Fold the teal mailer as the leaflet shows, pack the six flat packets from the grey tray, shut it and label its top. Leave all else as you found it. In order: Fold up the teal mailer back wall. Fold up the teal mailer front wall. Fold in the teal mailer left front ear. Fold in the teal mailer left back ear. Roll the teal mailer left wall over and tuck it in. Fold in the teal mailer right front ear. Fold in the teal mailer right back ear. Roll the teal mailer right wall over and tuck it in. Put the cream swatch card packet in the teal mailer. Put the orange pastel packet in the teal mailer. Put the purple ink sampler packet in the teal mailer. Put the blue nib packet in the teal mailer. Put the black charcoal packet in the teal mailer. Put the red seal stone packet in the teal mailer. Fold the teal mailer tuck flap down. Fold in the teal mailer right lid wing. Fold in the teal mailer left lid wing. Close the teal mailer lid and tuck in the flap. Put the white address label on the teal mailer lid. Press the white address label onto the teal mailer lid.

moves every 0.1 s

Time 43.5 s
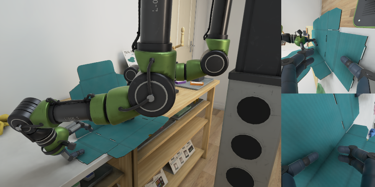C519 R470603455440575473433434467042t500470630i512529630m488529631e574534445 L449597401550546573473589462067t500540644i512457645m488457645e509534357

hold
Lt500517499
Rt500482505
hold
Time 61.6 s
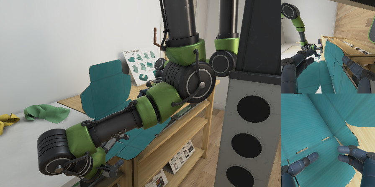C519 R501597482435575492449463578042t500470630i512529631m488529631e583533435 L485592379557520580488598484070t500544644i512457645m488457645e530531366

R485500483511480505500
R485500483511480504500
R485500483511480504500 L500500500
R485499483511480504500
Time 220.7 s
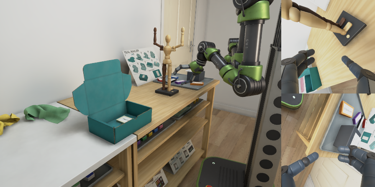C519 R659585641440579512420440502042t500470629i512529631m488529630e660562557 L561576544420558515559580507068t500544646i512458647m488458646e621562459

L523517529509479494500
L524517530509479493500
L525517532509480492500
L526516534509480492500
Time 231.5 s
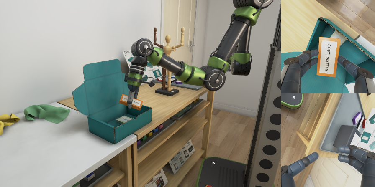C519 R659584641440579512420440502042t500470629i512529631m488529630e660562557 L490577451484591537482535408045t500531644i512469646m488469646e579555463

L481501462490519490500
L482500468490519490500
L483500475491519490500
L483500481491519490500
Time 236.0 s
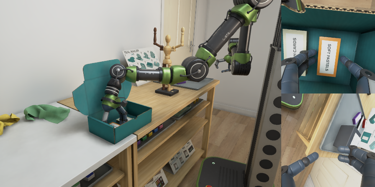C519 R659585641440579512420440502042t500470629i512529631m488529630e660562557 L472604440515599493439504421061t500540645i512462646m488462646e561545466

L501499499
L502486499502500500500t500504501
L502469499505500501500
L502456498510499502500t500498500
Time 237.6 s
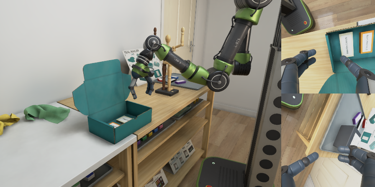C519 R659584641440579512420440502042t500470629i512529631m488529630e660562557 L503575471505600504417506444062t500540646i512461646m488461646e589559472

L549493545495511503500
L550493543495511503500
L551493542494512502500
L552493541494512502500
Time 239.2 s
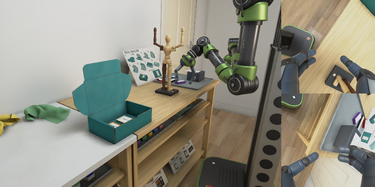C519 R659585641440579512420440502042t500470629i512529631m488529630e660562557 L565576532480595477403484518062t500540646i512461646m488461646e619563467

L526521558494519497500
L524521559495519496500
L523520559495518496500
L523519560495518495500
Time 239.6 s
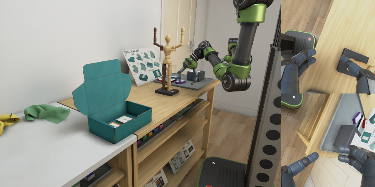C519 R659585641440579512420440502042t500470629i512529631m488529630e660562557 L572583549479594475408489537062t500540646i512461646m488461646e616563477

L522519560495517494500
L520517561495517493500
L518516561495517492500
L516513562495516490500
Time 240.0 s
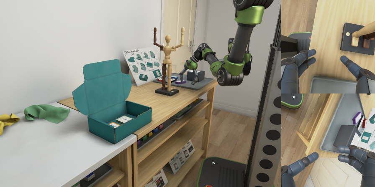C519 R659585641440579512420440502042t500470629i512529631m488529630e660562557 L579589569480594472417499555062t500540646i512461646m488461646e614561493

L515510562496516489500
L512506563496516488500
L509503564497516487500
L505497565498515486500
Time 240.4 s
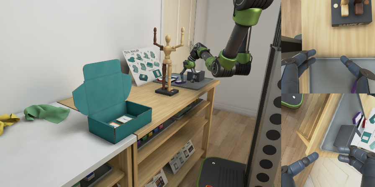C519 R659585641440579512420440502042t500470629i512529631m488529630e660562557 L584592591487594469429513570062t500540646i512461646m488461646e613554512

L500492565499514484500
L495485563501513483500
L489479560502512482500
L484473557504511482500
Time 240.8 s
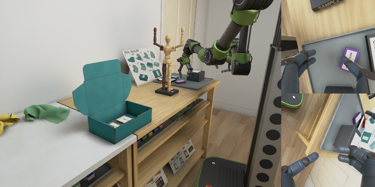C519 R659585641440579512420440502042t500470629i512529631m488529630e660562557 L583588615502595469447528580062t500540646i512461646m488461646e607541531

L480468552505509482500
L483473537505506486500
L489483520
hold
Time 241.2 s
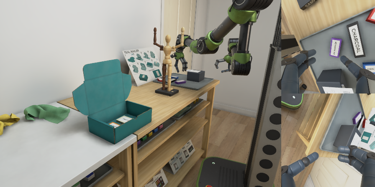C519 R659585641440579512420440502042t500470629i512529631m488529630e660562557 L578580627514595472457531585062t500540646i512461646m488461646e599526544

hold
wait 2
L500499499
hold
L500499498
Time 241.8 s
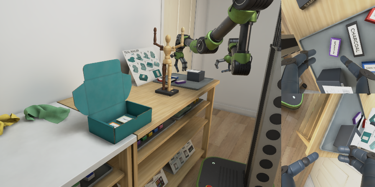C519 R659585641440579512420440502042t500470629i512529631m488529630e660562557 L578580628514595473457531585062t500540646i512461646m488461646e599526544

hold
hold
L500499498
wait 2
L501514498506500503500t500498499i500501500m500501500
L502528497512500506500t500493499i500505500m500505500
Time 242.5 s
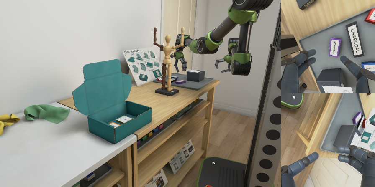C519 R659585641440579512420440502042t500470629i512529631m488529630e660562557 L578581627513596474457529585061t500540646i512461646m488461646e599527543

L503540496517500508500t500497499i500503500m500502500
L503542496518500509500t500492499i500507500m500507500
L502539496514500507500t500502500i500499500m500499500
L502534497510500505500t500503501
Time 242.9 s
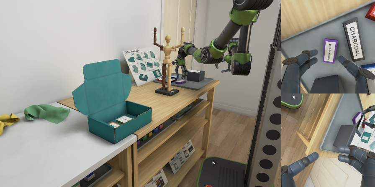C519 R659585641440579512420440502042t500470629i512529631m488529630e660562557 L578593627505599490455511589051t500534645i512466646m488466646e603540531

L501527499506500503500
L501522499
L500513499
hold
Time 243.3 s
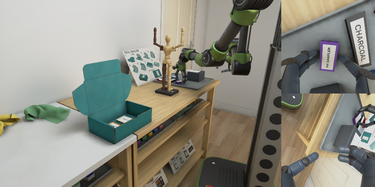C519 R659585641440579512420440502042t500470629i512529631m488529630e660562557 L578602627502600497455504589057t500538646i512464646m488463646e604542529

hold
hold
hold
Lt500496500i500504501m500504501
Lt500488500i500512501m500512501
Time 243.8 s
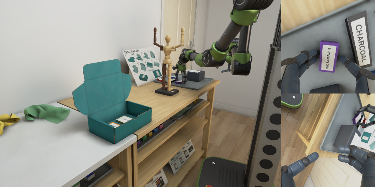C519 R659585641440579512420440502042t500470629i512529631m488529630e660562557 L578603627502600497455503589057t500538646i512464646m488464646e604542528

Lt500488500i500512500m500512500
L501500498t500498500i500501500m500501500
Lt500495499i500504499m500504499
Lt500489497i500509498m500509498
Lt500482494i500515496m500514496
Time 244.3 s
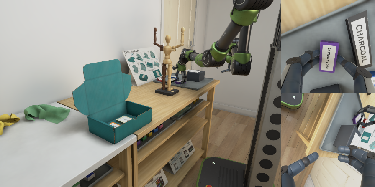C519 R659585641440579512420440502042t500470629i512529631m488529630e660562557 L578603627502600497455503589038t500528645i512473647m488473647e604543528

Lt500484495
L500497499t500484495m500513496
L500483499499500499500m500513497
L500467500496500498500
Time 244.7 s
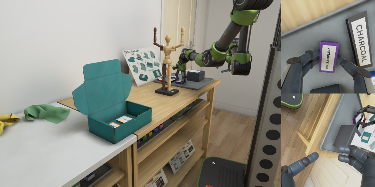C519 R659585641440579512420440502042t500470629i512529631m488529630e660562557 L579602627502600497455504589036t500527645i512474646m488474646e604542528

L500451501491500495500
L500446500485500493500
L505455491483497495500
L511472479485494499500
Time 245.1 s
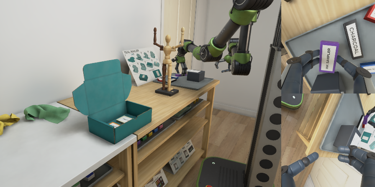C519 R659585641440579512420439502042t500470629i512529631m488529630e660562557 L579588627507599486455516588036t500527645i512474646m488474646e602535536

L517496464491490506500
L518514452497488511500
L515522442501486514500
L510520437504484515500
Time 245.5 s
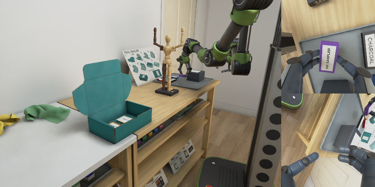C519 R659585641440579512420439502042t500470629i512529631m488529630e660562557 L584588612502597478442519579036t500527645i512474646m488474646e608544527

L503513434506484515500
L497507433506483514500
L492500432506483512500
L488495433506483511500
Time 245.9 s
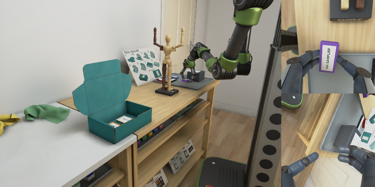C519 R659585641440579512420439502042t500470629i512529631m488529630e660562557 L584591590489598484426503567036t500527645i512474646m488474646e613557504

L484490434507483510500
L481486436506483509500
L479483437506483507500
L478481438505484506500
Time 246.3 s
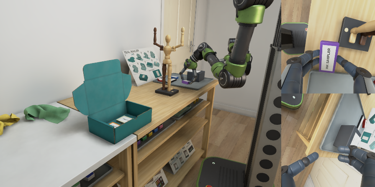C519 R659585641440579512420439502042t500470629i512529631m488529630e660562557 L578588571483598489416491553036t500527645i512474646m488474646e615562485

L477480439505483505500
L476479439504483504500
L475479440504482503500
L475479440503482502500
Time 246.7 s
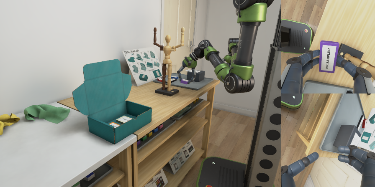C519 R659585641440579512420439502042t500470629i512529631m488529630e660562557 L571581551479597491408484535036t500527645i512474646m488474646e617563471

L473480441503481501500
L472481441502481500500
L470483441501480499500
L468486442501479497500
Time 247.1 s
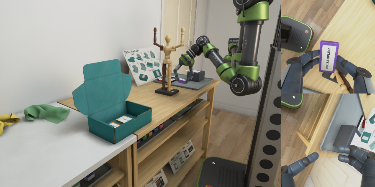C519 R659585641440579512420439502042t500470629i512529631m488529630e660562557 L560574528481598491402482510036t500527645i512474646m488474646e621563463

L465489443501479495500
L461493445502479494500
L457496447502480493500
L453500450502481492500
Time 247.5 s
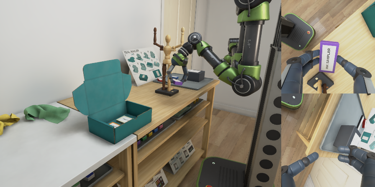C519 R659585641440579512420439502042t500470629i512529631m488529630e660562557 L548571510491599490402490486036t500527645i512474646m488474646e622563466

L450502452502482492500
L448504453503484492500
L447505454503486493500
L446505454504487494500
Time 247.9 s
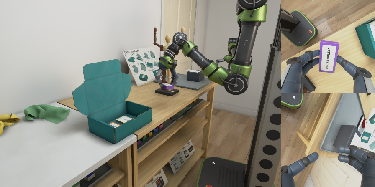C519 R659585641440579512420439502042t500470629i512529631m488529630e660562557 L532573494503600493406501466036t500527645i512474646m488474646e612563473

L447505454504488495500
L447505453505488495500
L449505452505488496500
L450504451505488496500
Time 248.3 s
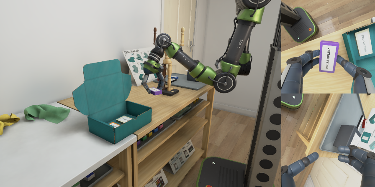C519 R659585641440579512420439502042t500470629i512529631m488529630e660562557 L516574481510599499411508455036t500527645i512474646m488474646e597561474

L452503450505488497500
L453503449505488497500
L454504448505488497500
L455504448505487497500
